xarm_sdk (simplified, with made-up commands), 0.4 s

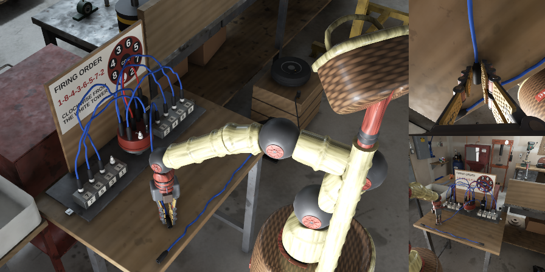R 509 4 23, -3 6 -100, -82 -57 -1, 17. Base. Camera 52 937 1440, 23 -67 -70, -95 -32 0
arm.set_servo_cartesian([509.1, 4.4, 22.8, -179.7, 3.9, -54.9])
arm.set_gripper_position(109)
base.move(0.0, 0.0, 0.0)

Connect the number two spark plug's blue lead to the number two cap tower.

arm.set_servo_cartesian([509.2, 4.8, 28.2, -179.6, 3.9, -54.9])
arm.set_gripper_position(3)
base.move(0.1, 0.0, 0.0)
